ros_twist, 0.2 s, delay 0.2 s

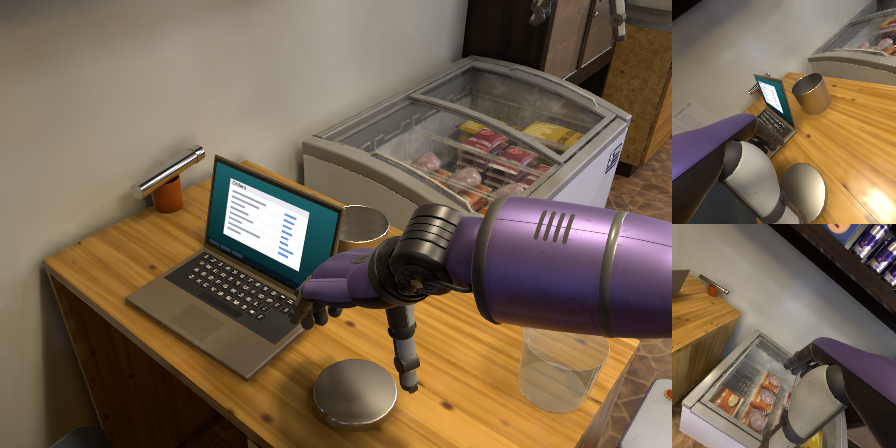R 767 -1 1331, 0 0 -100, 100 0 0, 168, tips 26 -19 216, 37 182 218, 7 183 219, -22 184 213, -49 181 180. L 681 896 1026, 0 -2 -100, -98 19 0, 168, tips 26 19 216, 37 -182 218, 7 -183 219, -22 -184 213, -49 -180 181. Camera 245 1473 1765, 54 -62 -57, -76 -65 0

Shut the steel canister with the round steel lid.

right_twist: {linear: {x: 0.002, y: 0.000, z: -0.001}, angular: {x: 0.00, y: 0.00, z: 0.00}}
right_gripper: {position: 0.168}
right_thumb: {thumb_x: 0.000, thumb_y: 0.000, thumb_z: 0.000}
right_index: {index_x: 0.000, index_y: 0.000, index_z: 0.000}
right_middle: {middle_x: 0.000, middle_y: 0.000, middle_z: 0.000}
right_ring: {ring_x: 0.000, ring_y: 0.000, ring_z: 0.000}
right_little: {little_x: 0.000, little_y: 0.000, little_z: 0.000}
left_twist: {linear: {x: -0.002, y: 0.005, z: -0.052}, angular: {x: 0.00, y: 0.00, z: 0.00}}
left_gripper: {position: 0.168}
left_thumb: {thumb_x: 0.000, thumb_y: 0.000, thumb_z: 0.000}
left_index: {index_x: 0.000, index_y: 0.000, index_z: 0.000}
left_middle: {middle_x: 0.000, middle_y: 0.000, middle_z: 0.000}
left_ring: {ring_x: 0.000, ring_y: 0.000, ring_z: 0.000}
left_little: {little_x: 0.000, little_y: 0.000, little_z: 0.000}
